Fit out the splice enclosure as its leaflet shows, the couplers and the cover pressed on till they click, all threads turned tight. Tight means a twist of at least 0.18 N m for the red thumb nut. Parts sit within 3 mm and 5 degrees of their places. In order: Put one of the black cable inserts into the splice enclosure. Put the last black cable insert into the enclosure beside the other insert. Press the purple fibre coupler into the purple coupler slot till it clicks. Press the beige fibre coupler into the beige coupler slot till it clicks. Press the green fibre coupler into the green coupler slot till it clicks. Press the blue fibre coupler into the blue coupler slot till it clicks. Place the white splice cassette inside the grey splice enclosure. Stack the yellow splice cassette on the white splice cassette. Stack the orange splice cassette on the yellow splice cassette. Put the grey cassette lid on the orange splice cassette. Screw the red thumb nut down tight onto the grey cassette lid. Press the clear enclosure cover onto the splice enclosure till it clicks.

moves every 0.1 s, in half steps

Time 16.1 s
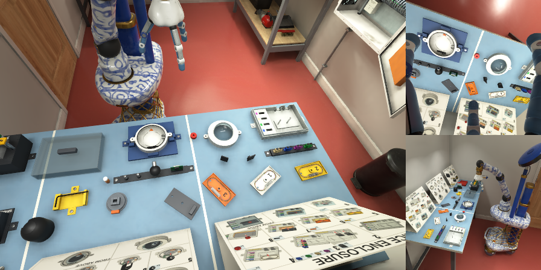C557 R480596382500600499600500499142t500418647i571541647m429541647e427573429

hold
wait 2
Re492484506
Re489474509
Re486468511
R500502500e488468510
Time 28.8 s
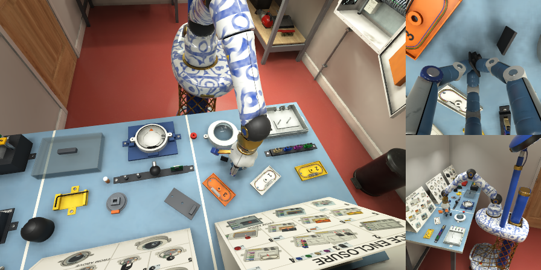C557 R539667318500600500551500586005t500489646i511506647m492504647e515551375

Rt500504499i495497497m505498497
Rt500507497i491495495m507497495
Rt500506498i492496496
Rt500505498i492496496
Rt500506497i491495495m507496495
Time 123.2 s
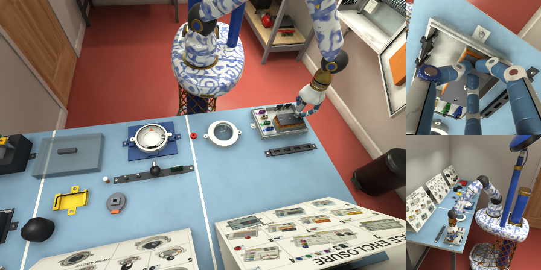C557 R612661378502600496519496402007t500489645i511506646m489505646e562544417

R498512501i473490482
R500510500
R500498500i474491483m526493484
hold
R500496500
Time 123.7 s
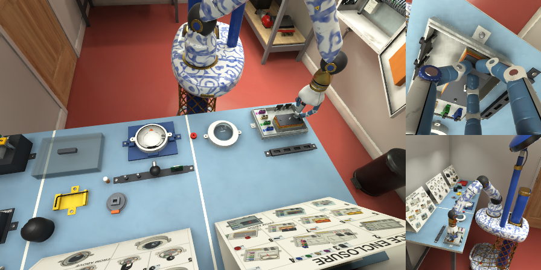C557 R612662378502600496519496402007t500490645i511506646m489506646e563544416

hold
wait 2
R500500500t500507497i484494491m516494491
Rt500501500i497499499m503499499
Rt500499500i501500500m500501500
R500500500i501501500m499501500
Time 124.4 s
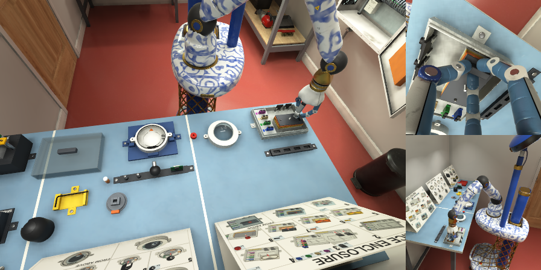C557 R612662378502600496519496402011t500488646i513507647m487507647e563544416

Rt500498499i501501499m499501499
Rt500498499i501501499m499501499
Rt500493501i505503500m495503500
Rt500493501m495504500
hold
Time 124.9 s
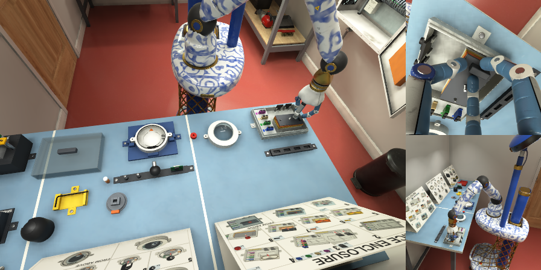C557 R612662378502600496519496402023t500481646i517510646m482510646e563544416

R497496500t500497500i503501500
R497476500500496500500t500492501i507504500m494503501
R490454498500488500500
R462440492501474502500m496503500
R428440485500462503500t500498500
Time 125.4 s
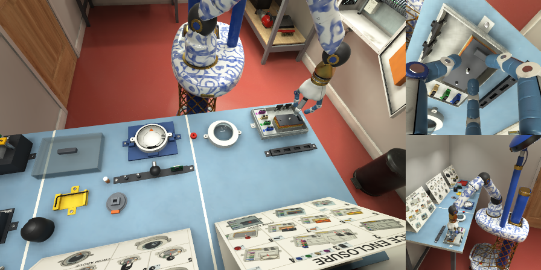C557 R607652377502600497532496405039t500473647i524514647m477514647e557539417

R398460478500452503500m499501500
R380484474500446503500
R372498471503440503500
R369500471503438503500
R371500472501438504500
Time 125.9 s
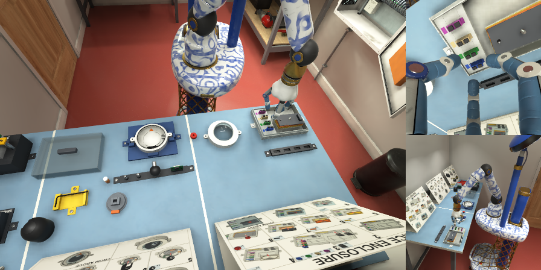C557 R575649370502600498574497433040t500472647i524514647m476514647e537529413

R372500474500436503500
R373500472501436502500
R372500471503436503500
R372500471501436504500
R373498472500436503500
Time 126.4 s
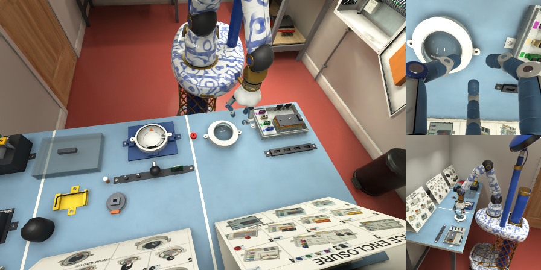C557 R545649364501600499598499479040t500472647i524514647m476514647e520525411

R373498472500436503500
R372500471500438503500
R372504471501442502500
R378512471501446502500e459508479
R394540476500450503500e464520457
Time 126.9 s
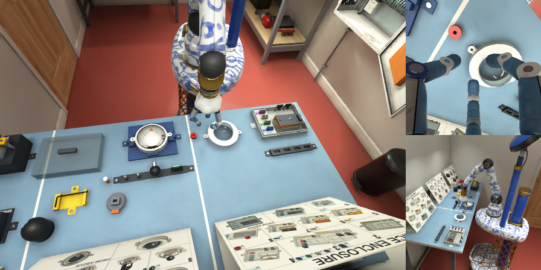C557 R509651356501600500593499536040t500472647i524514647m476514647e507525408

R419568481500460503500e465532436
R451574488498476501500e472536435
R478560495e488530451
R494534499498498501500
hold
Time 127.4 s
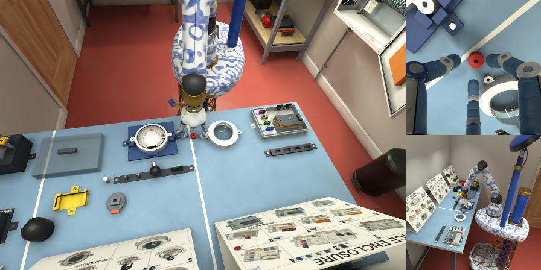C557 R500665354500600500587500550040t500472647i524514647m476514647e501532395

hold
hold
R503504503500512500500
R503508503500524500500
R504512505501534502500
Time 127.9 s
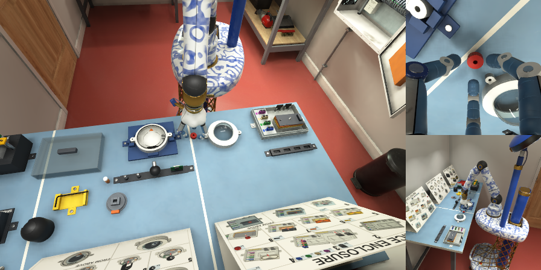C557 R500666354500600500590500543040t500472647i524514647m476514647e501532394

R503516503501536502500
R503522503500526500500
R501524502t500503500i498499500m503498500
R501518502t500505500i496497500m505497500
Rt500505500
